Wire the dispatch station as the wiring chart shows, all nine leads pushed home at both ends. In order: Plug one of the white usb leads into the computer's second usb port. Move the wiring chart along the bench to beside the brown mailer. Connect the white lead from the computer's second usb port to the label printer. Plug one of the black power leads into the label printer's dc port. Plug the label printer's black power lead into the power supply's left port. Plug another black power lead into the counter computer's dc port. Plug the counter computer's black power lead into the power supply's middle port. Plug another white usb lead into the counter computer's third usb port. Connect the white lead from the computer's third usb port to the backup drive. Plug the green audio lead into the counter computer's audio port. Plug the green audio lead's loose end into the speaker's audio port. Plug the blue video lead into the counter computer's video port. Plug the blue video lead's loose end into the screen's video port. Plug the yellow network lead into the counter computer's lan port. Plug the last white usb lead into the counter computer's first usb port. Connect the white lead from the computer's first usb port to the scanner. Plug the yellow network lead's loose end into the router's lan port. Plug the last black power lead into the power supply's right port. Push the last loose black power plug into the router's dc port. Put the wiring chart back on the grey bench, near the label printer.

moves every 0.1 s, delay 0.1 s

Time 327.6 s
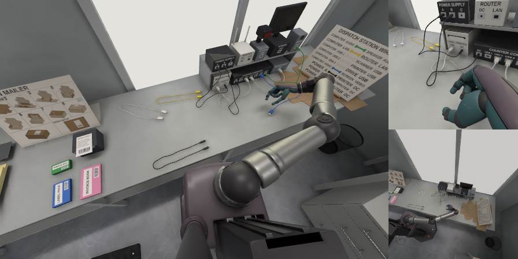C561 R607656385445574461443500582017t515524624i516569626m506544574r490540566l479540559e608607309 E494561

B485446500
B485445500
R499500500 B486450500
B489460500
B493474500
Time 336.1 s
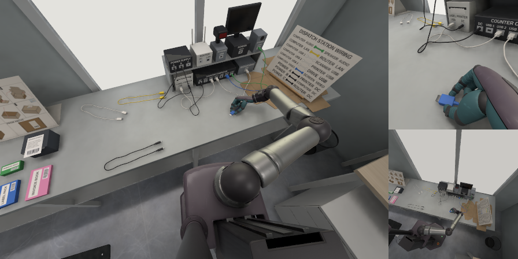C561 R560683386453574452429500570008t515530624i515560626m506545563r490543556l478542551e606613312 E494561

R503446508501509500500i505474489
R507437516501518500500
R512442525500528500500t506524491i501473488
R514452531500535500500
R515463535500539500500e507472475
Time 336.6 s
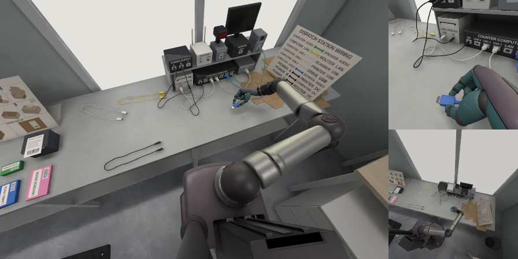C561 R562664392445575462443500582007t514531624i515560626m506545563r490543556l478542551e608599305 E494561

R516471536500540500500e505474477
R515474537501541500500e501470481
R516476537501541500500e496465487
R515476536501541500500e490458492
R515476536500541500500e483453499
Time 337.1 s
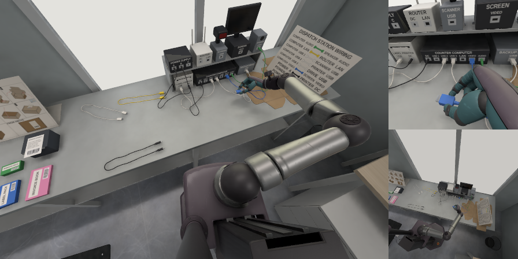C561 R567654407434575495492500600007t515531624i515560626m506545563r490543556l478542551e608587299 E494561

R513477536500542499500
R512477537500542499500
R512477537500542499500
R512477536501541499500
R512477535501539499500
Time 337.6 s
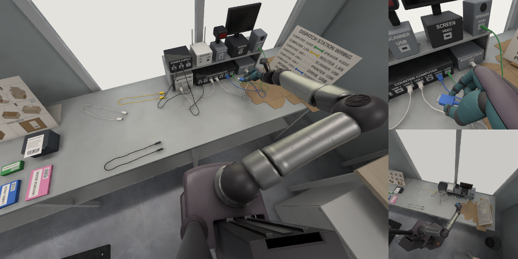C561 R573646423441575529545501589007t515531624i515560626m506545563r490543556l478542551e594565306 E494561

R511477533501536498500
R511477531501534498500
R510478530501531498500
R509478530501530499500
R505480535501528499500
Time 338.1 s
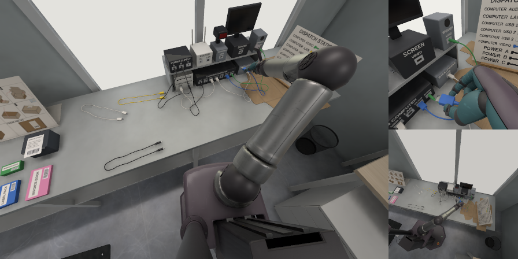C561 R578640436460576551580501561007t515531624i515560626m506545563r490543556l478542551e559551322 E494561

R501482544500527499500e390528551
R493485552500523498500e403545550
R486491552500516498500e429550542
R483496543e456544531
R487500527e477530519
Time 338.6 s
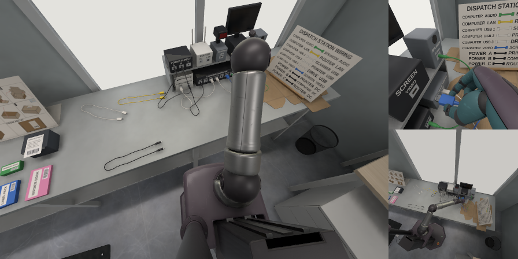C561 R579635453477576561594501534007t515531624i515560626m506545563r490543556l478542551e528563338 E494561

R493501513e489517510
Re496508505
R499500501501500499500
hold
hold
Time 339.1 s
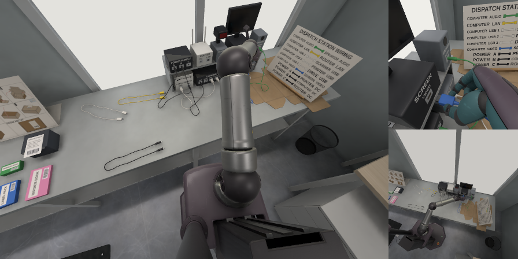C561 R576635458479576562595500532007t515531624i515560626m506545563r490543556l478542551e525567341 E494561

hold
hold
hold
hold
hold
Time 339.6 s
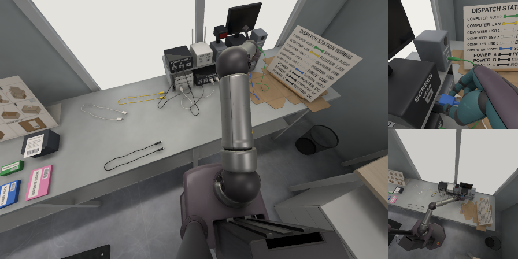C561 R576636458479576562595499532007t515531624i515560626m506545563r490543556l478542551e525567341 E494561

hold
hold
hold
hold
hold
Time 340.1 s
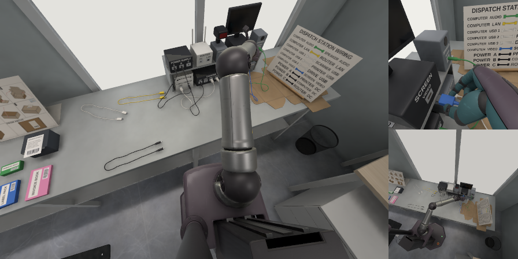C561 R576636458479576562595499532007t515531624i515560626m506545563r490543556l478542551e525567341 E494561

hold
hold
hold
hold
R499499503
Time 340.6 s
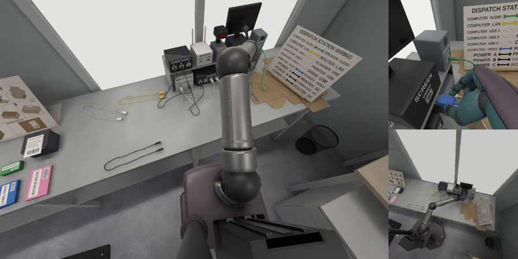C561 R576636458479576562595499532007t515531624i515560626m506545563r490543556l478542551e525567341 E494561

R498498507500500501500
R497498510
R497498510
R497499508
R498499506500501500500
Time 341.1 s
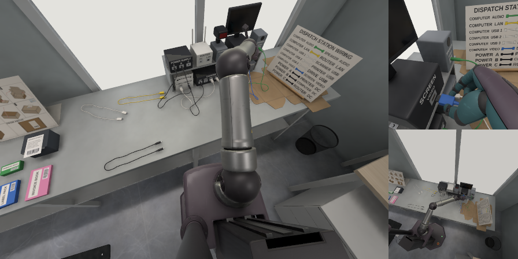C561 R575635461479576562595500532007t515531624i515560626m506545563r490543556l478542551e525570342 E494561

R498499504500502500500
R498498503500504500500
R498499502
hold
hold
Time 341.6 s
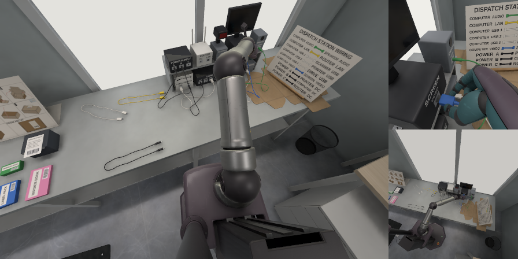C561 R575635463481576562596500529007t515531624i515560626m506545563r490543556l478542551e523572344 E494561

hold
R499499500501500500500
hold
hold
hold
R498499503t505529488i506470486
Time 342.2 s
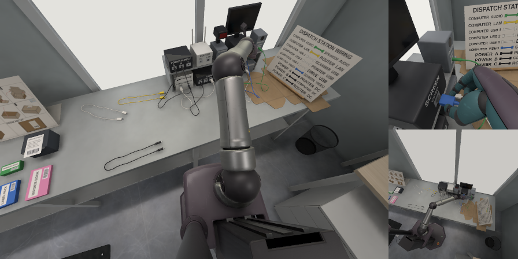C561 R575635463481575563596500528007t514531624i515560626m506545563r490543556l478542551e523572344 E494561

R496499504t505534485i507466482
Rt505535484i507465481
Rt506535484
R497500503
hold
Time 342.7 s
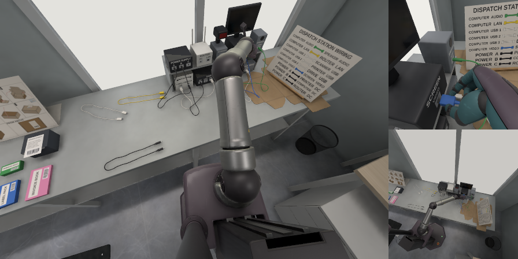C561 R574635464481575563596500528006t513532624i516561626m506545563r490543556l478542551e523573344 E494561

hold
hold
hold
hold
Rt509534485i507464481
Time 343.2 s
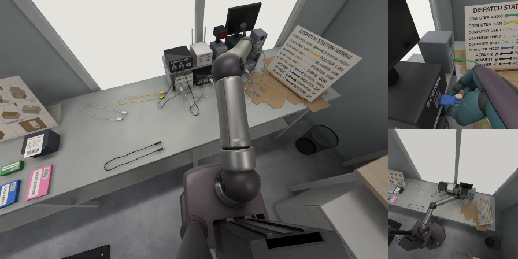C561 R575635464481575563596500528006t512532624i516561626m506545563r490543556l478542551e523573345 E494561

hold
R496500503
R495500504
R494500505
R493500506
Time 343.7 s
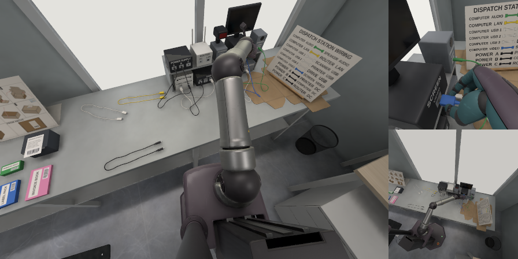C561 R574635465481576563596500528006t513531624i516560626m506545563r490543556l478542551e522574345 E494561

R492500507t509535484
R492500508
R492500508
hold
hold
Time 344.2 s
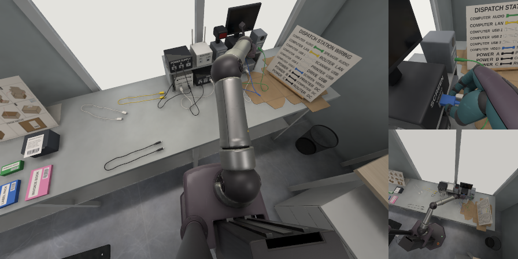C561 R574635466482576563596500528006t513532624i515561626m506545563r490543556l478542551e522575346 E494561

hold
hold
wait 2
R500500500t511534484i508465481
R504500497
R505499496
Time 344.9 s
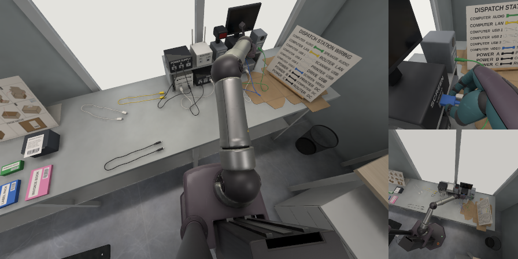C561 R574635466481576563596500528006t514532624i515561626m506545563r490543556l478542551e523575345 E494561

hold
R503499497
hold
hold
hold
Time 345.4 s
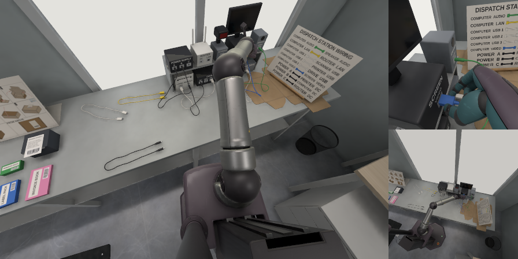C561 R575635464481575563596500529007t516531624i516560626m506545563r490543556l478542551e524573344 E494561

Rt504519494i503481493
Rt499500500i500500501
Rt500498500i500502500
Rt500497500i499504500
Rt501494500i500508499m500500502r500499502l500499501
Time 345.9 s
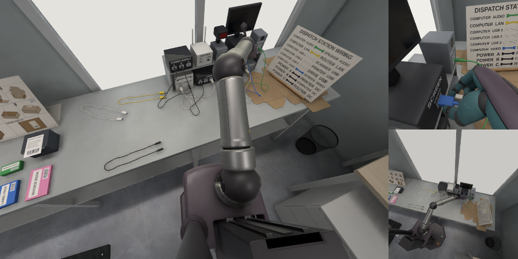C561 R575635464481575563596500529013t516526624i515563626m506545563r490543556l478542551e524573344 E494561

Rt500495499m500497504r501497503l501498505
Rt500497500m500499505r500498506l500499503
Rt500501500i500501500m500499507r500499504l501498506
R502493494m500500506r500500503
R505483483m500500502r500500502
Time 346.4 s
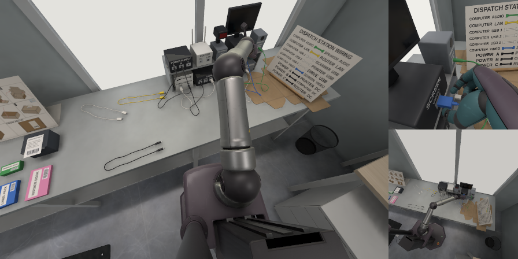C561 R575635464481575563596500529017t516524624i515569626m506543571r490540562l479539557e524573344 E494561

R504477467500505500500t499503499i500496499m500500503r500500504l500500502
R498477448500513500500t499501500i499499500
R488488435500522500500t500502500i500497500
R479500429500530500500t501507499i501492499m500501500r500501499l501500499
R473510428500536500500t500502500i500497499m500501501r500500501l501500500
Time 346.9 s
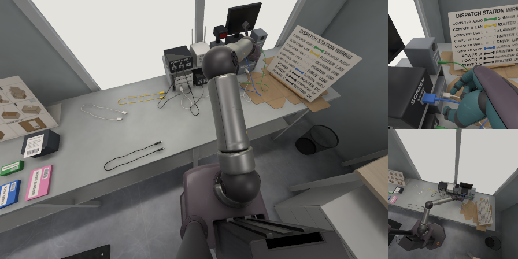C561 R574630447492576565599501512012t515527624i515565625m507543573r490540565l478539559e508564336 E494561

R469516430501539499500t500499500i500502500r500500501
R467518432501540499500t499498501i499504501l500500501
R465520433501540499500
R465521434501540499500t500502500i500498500
R465523435501540499500t500501500i500499500
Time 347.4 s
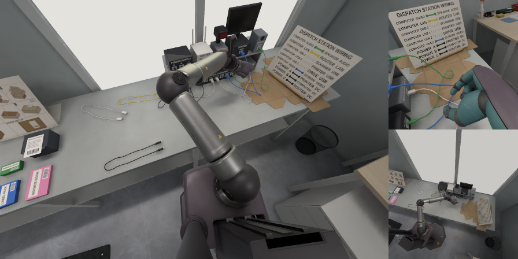C561 R563637421524575561593501462012t515528624i515566626m507544574r490540566l479539560e476581326 E494561

R466524435500540499500t500499500
R466525436500540499500t500499500i500501500
R467525436500539499500
R466526436500539499500
R467526437499539499500
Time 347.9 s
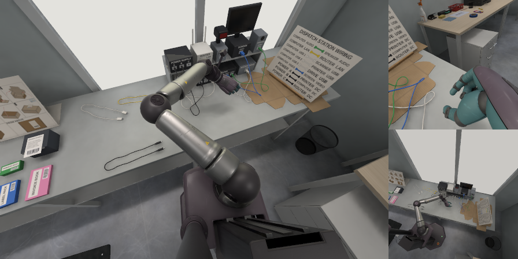C561 R550648394554574540559501419012t515528624i515566625m507544574r490540566l479539560e464594319 E494561

R468525439499539500500
R471523445499535500500
R476519453499530500500
R483514465499522500500
hold
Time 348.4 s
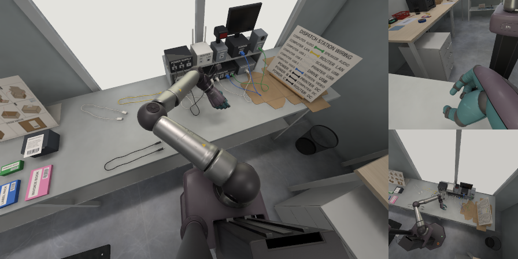C561 R542655375565574516524500403012t515528624i515566625m507544574r490540566l479539560e461599317 E494561

R496504489
hold
R500501498500501500500
hold
hold
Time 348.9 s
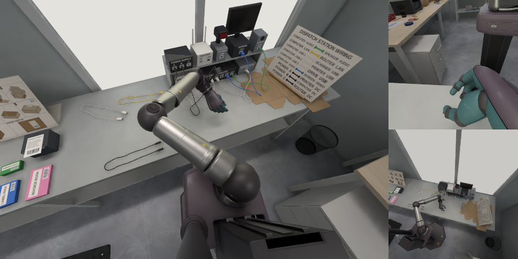C561 R540656373566574512519500402012t515528624i515566625m507544574r490540566l479539560e461599317 E494561

B499503500
B498513500
B495526500
B493540500
B491551500
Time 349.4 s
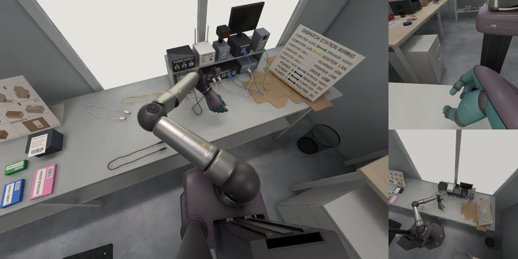C561 R540656373566574512519500402012t515528624i515566625m507544574r490540566l479539560e460600316 E494561

B490559499
B488564499
B488565500
B489563500
B490557500
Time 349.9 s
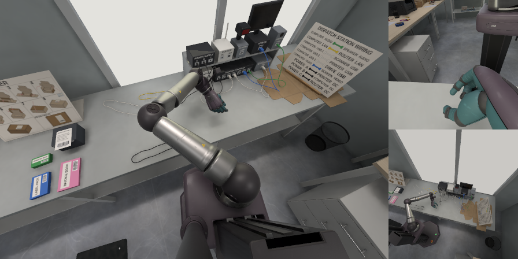C561 R540656373566574512519500402012t515528624i515566625m507544574r490540566l479539560e462600317 E494561

B491548500
B493537500
B496524500
B499511500
B505507500
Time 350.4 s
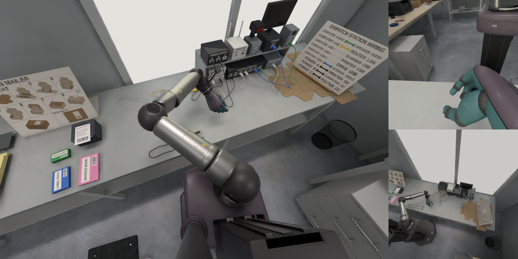C561 R541656373566574512519500402012t515528624i515566625m507544574r490540566l479539560e463599317 E494561

B513512500
B524523499
B533532499
B540540499
B545544500
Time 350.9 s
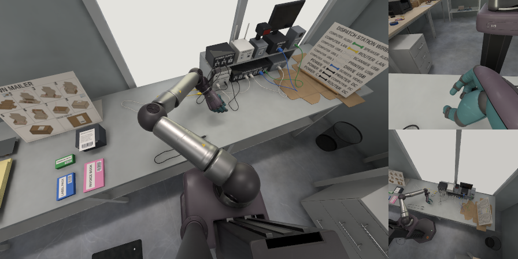C561 R540656373566574512519500402012t515528624i515566625m507544574r490540566l479539560e461600317 E494561

B547546500
B547546500
B545544499
B541539499
B534532499
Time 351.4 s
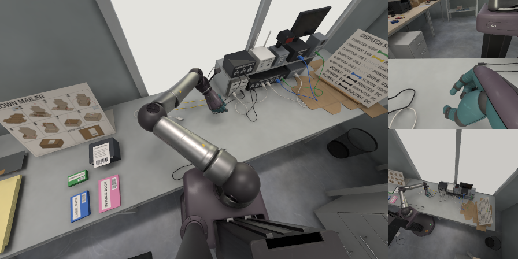C561 R541656373566574512519500402012t515528624i515566625m507544574r490540566l479539560e462599316 E494561

B525524500
B515515500
hold
hold
hold
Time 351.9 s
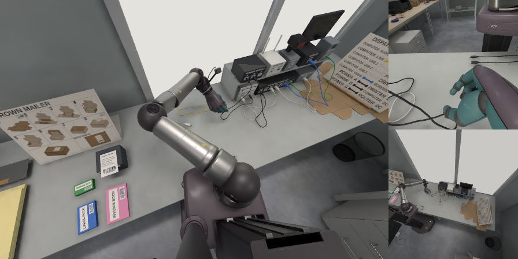C561 R541656372566574512519500402012t515528624i515566625m507544574r490540566l479539560e462599317 E494561

hold
hold
hold
hold
R496505510
R491511522
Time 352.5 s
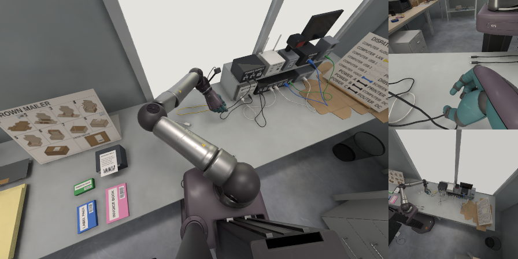C561 R540656373566574512519500402012t515528624i515566625m507544574r490540566l479539560e462600317 E494561

R485518537500499500500
R484522546
R484529545
R487536539e525530529
R492538526
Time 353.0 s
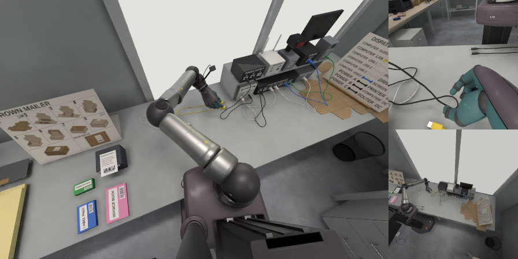C561 R534665388566574512519499402012t515528624i515566625m507544574r490540566l479539560e469608327 E494561

R497534515
R500524506e505526503
Re502517501
hold
hold
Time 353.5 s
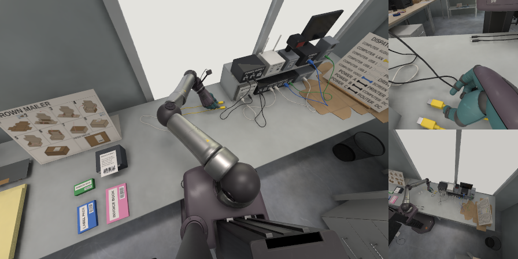C561 R533674392566574513519500402012t515528624i515566625m507544574r490540566l479539560e472616330 E494561

R501500499
R501500499
hold
hold
R502500499
R503500499
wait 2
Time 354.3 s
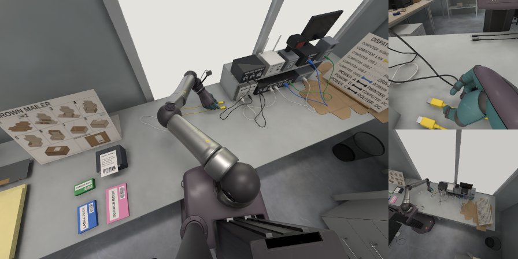C561 R533675392566574513520500402012t515528624i515566625m507544574r490540566l479539560e472617330 E494561

hold
hold
R511508501501501501500
R521517503
R526524504e514519511
R522525503500501500500e513523508
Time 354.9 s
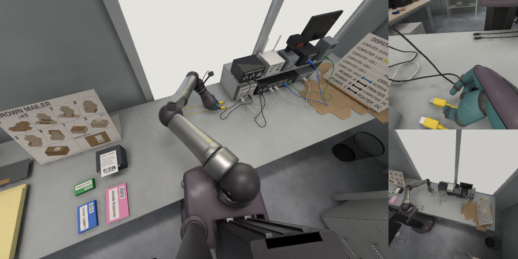C561 R539680393565574513519500402012t515528624i515566625m507544574r490540566l479539560e474618332 E494561

R515518502
hold
hold
R502501499t500505500i500495500
R501500499
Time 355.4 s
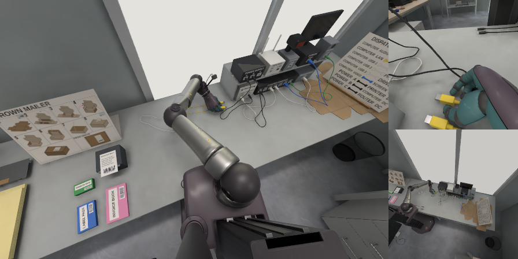C561 R541683394566574512518500402009t515530624i515564626m507544574r490540566l479539560e477623333 E494561

Rt500505500i500495500
Rt499504500i500495500
Rt499504500i500495500
Rt499500500i500498500
Rt500506498i501494498m500500499r500500499l500500499
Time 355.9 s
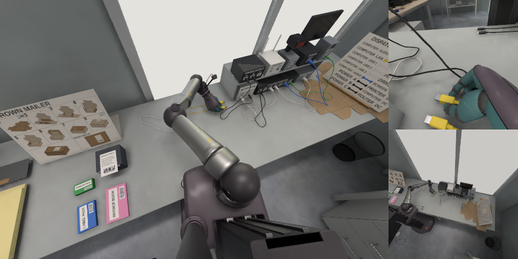C561 R541683394566574512518500402004t516533625i515560626m507544574r490540566l479539560e477623333 E494561

Rt500511496i502489495m500500497r500500497l500500497
Rt501513496i502488496l501500497
Rt500508498i501493498m500500497r500500497
Rt500506498i501495498m500500497r500500497l501501498
Rm500500497l500500498
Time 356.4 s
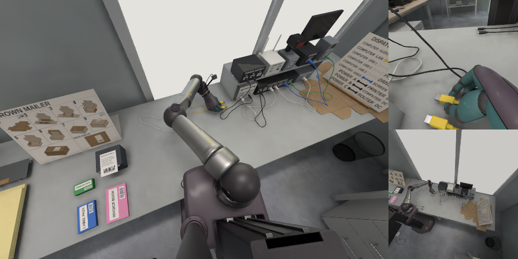C561 R541683394566574512518500402003t516533624i516559625m507544570r490540562l479539556e477623333 E494561

Rm500500497r500500497l500500498
Rm500500497l500500498
hold
R501497499t500507498i501493498m500500498r500501499l500501499
R501483499500498500500t500510497i501490497m500500498r500501498l500501499
R501465499501496499500i502489497m500500497l500501498
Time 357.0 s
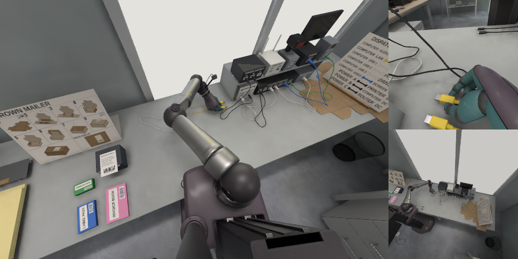C561 R541681394566574513519500402003t515534624i516559625m507544565r490541558l478541553e476623333 E494561

R500444499501493497500t501511497r500501498
R500429498501491496500l500501499e477472481
R500420498502488494500m500501499l500501499
R500416499502486493500t502512497i501488496r499501499
R500415499503482492500t502514495i502486494
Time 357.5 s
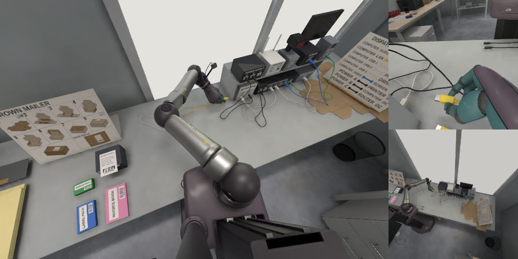C561 R541657394567570522531501405003t515534624i516559625m507545563r490542557l478542551e468611326 E494561

R500415500504479490500t502517494i502483493r499501499
R499415501505476489500t502519493i503481492
R499415502507473488500t503521492i504479492e472477456
R498415504509470487500t503524490i504477490
R499416504510467487500
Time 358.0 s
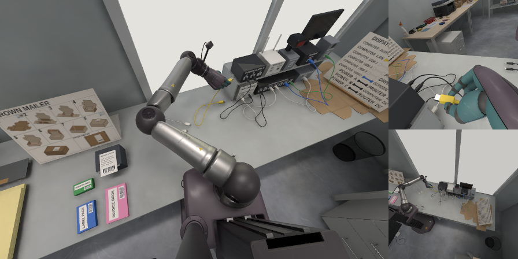C561 R540621397564557552562501422002t514535623i521558626m507545563r490542556l478542551e458600311 E494561

R499416505512466487500t504523491i499476489
R499416505513465488500t506522491
R500416505514465489500
R501416506515465491500
R501416506516465492500i504477490
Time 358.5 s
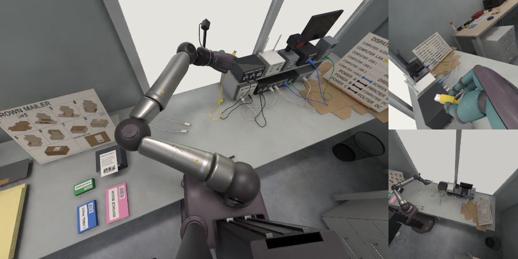C561 R539592401542540581589501454002t517535624i516558625m507545563r490542556l478542551e452588293 E494561

R502417507517465494500
R502417507518464496500
R503417507518465497500i502476489
R503417507518466499500
R504418508517467500500
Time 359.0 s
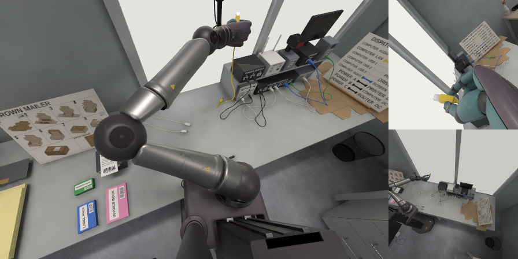C561 R537560405501519598600501499002t517535624i516559625m507545563r490542556l478542551e464558278 E494561

R503418508516469502500
R504418507515472502500
R506420499512483502500
R509426487508495502500
R512443470504512501500
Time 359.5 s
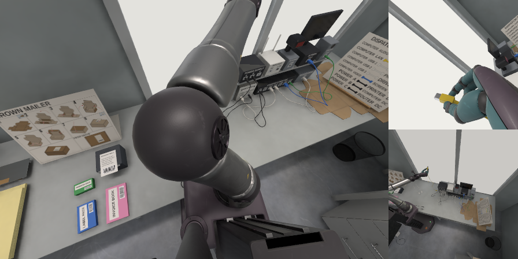C561 R537526405471501596596500529002t518535624i516559625m507545563r490542556l478542551e495532266 E494561

R513462454502524500500t501517494i503483493r500501499e431541498
R514479442501533500500t501513496i503486495e409563509
R516490437501538500500t501515495i503483494e410574519
R518496436501540500500t501518493i503481492e421578530
R519499436501541500500t501521492i503479491e437575537
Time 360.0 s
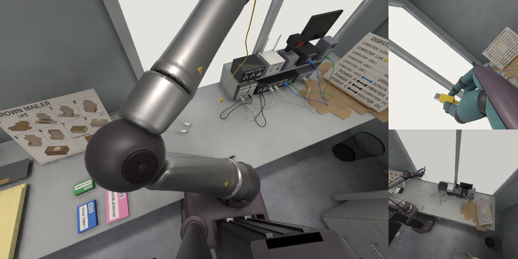C561 R544519387508501600600500492003t517534624i516559625m507545563r490543555l478542551e469552268 E494561

R519500437501541500500t502523490i505477489
R520501437501542501500
R520500439501541501500t502523491
R519501442501539501500
R517501450500534500500
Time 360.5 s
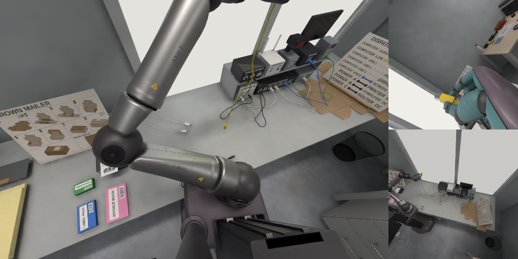C561 R553518363556500583583500444002t517535624i516558625m507545563r490543555l478542551e455574283 E494561

R514501459500528500500
R510501473500519500500
hold
Rt501521492i504479491
Rt500513496i502486495
